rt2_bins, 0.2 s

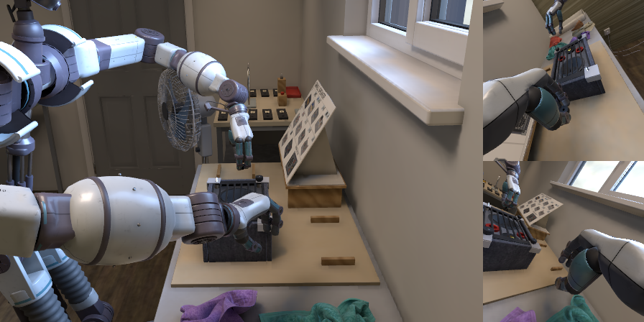R 631 -267 1035, 32 35 -88, 59 66 47, 36, tips 21 29 153, 34 86 155, 9 86 154. L 573 282 1002, 2 -3 -100, -33 94 -4, 14, tips 22 -39 153, 34 -73 154, 9 -74 154. Base. Camera 607 -1193 1588, -2 93 -37, 100 1 -3

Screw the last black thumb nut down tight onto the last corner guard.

0 128 128 128 128 128 128 177 128 128 128 128 128 128 128 128 128 108 100 146 129 127 128 255 128 128 128 128 128 128 128 128 128 128 128 128
